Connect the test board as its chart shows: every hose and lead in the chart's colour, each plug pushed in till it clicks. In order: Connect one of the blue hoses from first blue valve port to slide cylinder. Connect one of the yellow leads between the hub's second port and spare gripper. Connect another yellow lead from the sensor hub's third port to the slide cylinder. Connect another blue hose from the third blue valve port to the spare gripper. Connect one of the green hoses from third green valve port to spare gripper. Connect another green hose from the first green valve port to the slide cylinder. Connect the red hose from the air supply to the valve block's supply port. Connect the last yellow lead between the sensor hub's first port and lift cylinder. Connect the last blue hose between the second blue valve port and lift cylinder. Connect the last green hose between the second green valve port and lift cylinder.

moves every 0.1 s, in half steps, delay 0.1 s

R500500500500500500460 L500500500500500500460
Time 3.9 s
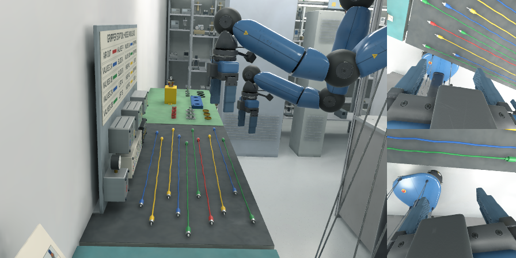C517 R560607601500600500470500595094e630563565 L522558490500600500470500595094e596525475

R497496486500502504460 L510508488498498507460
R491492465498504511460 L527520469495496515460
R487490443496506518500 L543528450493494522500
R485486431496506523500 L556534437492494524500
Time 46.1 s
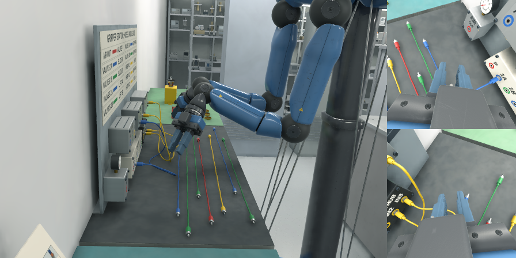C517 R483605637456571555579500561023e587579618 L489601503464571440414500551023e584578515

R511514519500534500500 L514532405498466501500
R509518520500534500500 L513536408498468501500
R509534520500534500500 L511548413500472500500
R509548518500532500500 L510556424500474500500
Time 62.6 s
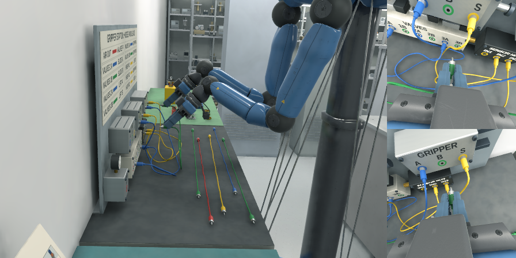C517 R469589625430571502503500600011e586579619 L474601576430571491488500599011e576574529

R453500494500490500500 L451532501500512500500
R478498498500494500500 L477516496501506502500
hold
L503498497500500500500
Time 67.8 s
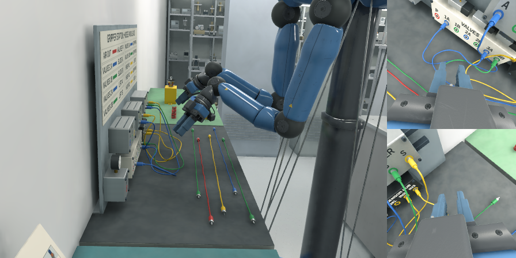C517 R487590643439571536551501586023e596579618 L489599551441571462445499584023e582577523

R526530548502536499500 L530516419499462498500
R524530549502536499500 L530516419497462499500
R524530547500536500500 L530518419498462501500
R526530546500538500500 L530516419500462500500
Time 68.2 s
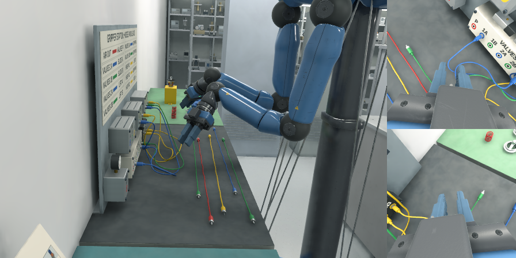C517 R493598655453571553575501566023e597579618 L497604531456571444421500562023e586578518

R527530545500538500500 L530514421500462500500
R527530545500536500500 L533516422500462500500
R527532545500536500500 L531520422500462500500
R527548545500536500500 L531536422499462498500
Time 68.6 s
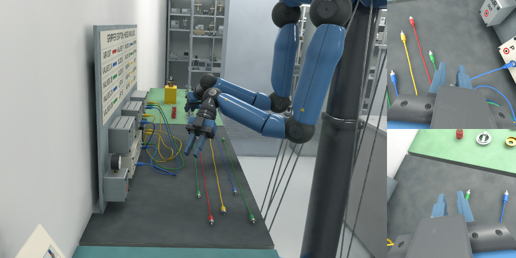C517 R498604664468571563589501545023e595579618 L503607515472571436408499540023e588578515

R526564542500534500500 L531550427497466499500
R521560533502526499500 L522550445498474501500
R515546522500518500500 L516540462500480500500
R509526512500510500500 L508522480
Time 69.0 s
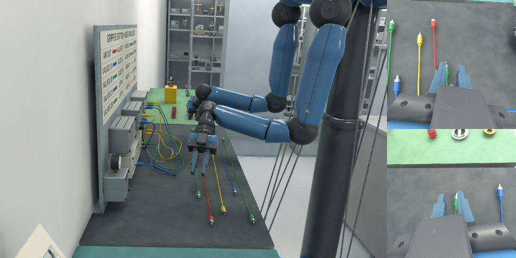C517 R503617672483570569597501523023e592579618 L508617501488571430401500517023e590579513

L502506495
hold
hold
hold
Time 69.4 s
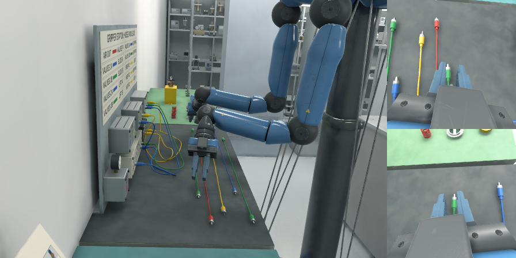C517 R504619673485570569598501521023e591579618 L509619499490571430401500515023e590579513

hold
L502498499
R500498500 L503498501
hold
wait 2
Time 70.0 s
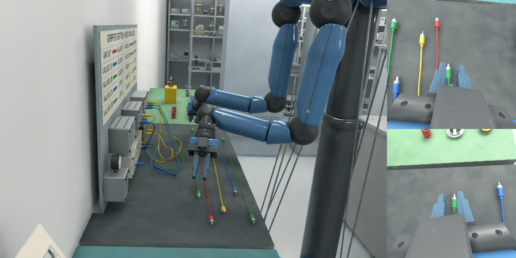C517 R504619673485570569598501521023e591579618 L509619499490571430401500515023e591579513

R500524500499500498500 L499524498
R499550498 L499550496501498502500
R499558498 L499558498
R499554498 L500552500
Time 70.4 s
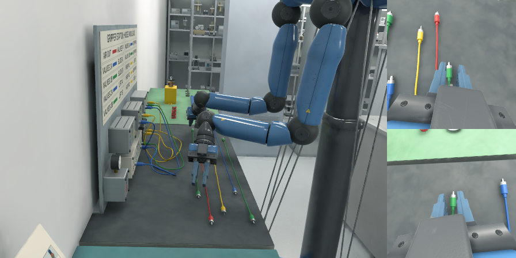C517 R504626673486571569598500521023e591579619 L509626499490571430401500514023e590579513

R500532500 L500532500
R500510500
R500502500498500501500
hold
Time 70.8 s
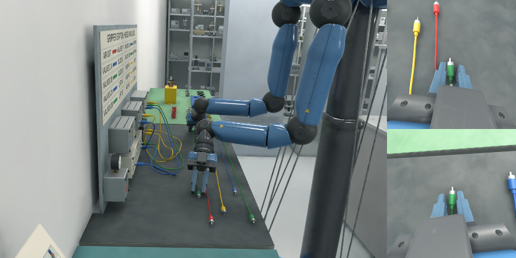C517 R504632673485571569598500521023e590579619 L509632499490571430401499514023e590578513

hold
R500500500499500498477 L500500500500500500477
hold
R500500500500500500500
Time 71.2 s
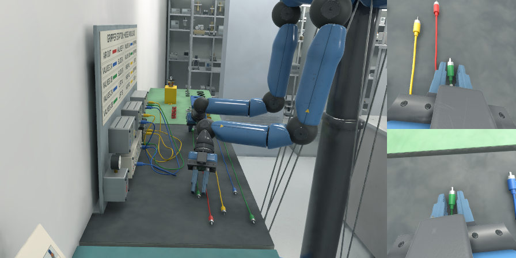C517 R504632673486571569598500521023e590579619 L509632499490571430401499514023e590578513

hold
hold
hold
hold
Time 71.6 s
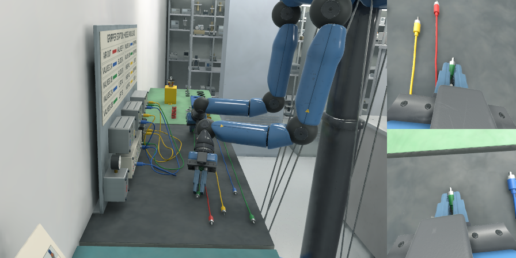C517 R503632673486571569598500521011e590579619 L509632499490571430401499514011e590578513

hold
R502470493500496500500 L498472507500504500500
R499440481500490500500 L497442516500510500500
R493434453500480500500 L491436522500520500500
R488444426500472500500 L483446528500530500500
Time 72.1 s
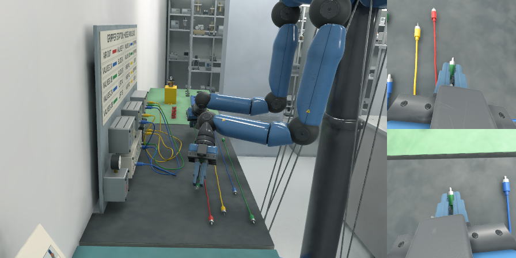C517 R503623670482571568596500526011e592579618 L509624501486571431402499520011e591579513

R481454409500468500500 L478458532498532501500
R476464400500466500500 L473468531498534501500
R473470399500464500500 L471474532500536500500
R473470399500464500500 L472476534500536500500
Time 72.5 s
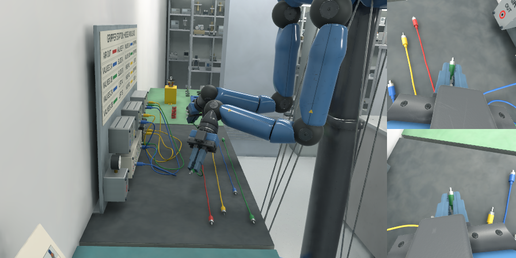C517 R499614649465571561587500549011e598579619 L503615508469571437410499544011e594579512

R475470398500464500500 L472474534500534500500
R477470398500464500500 L474474533500534500500
R476470396498464501500 L474474533500536500500
R476468394498464501500 L474474533500536500500
